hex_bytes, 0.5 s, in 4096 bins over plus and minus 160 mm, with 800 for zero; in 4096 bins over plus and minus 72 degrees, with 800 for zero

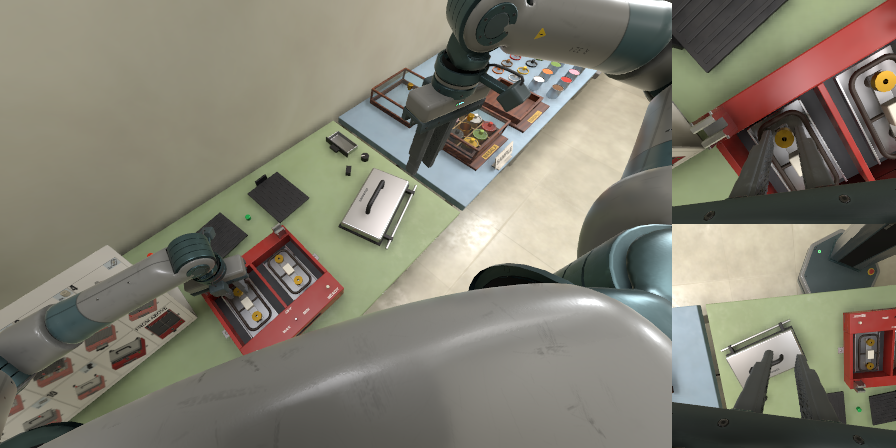R 172 400 363, 0 100 0, -87 -1 -49, 30. L -276 724 188, 0 100 0, 93 0 36, 30. Base. Camera 780, 0 87 49, 100 0 0

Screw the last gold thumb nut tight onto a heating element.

800800800800800800C33802801802807803455C35800800800
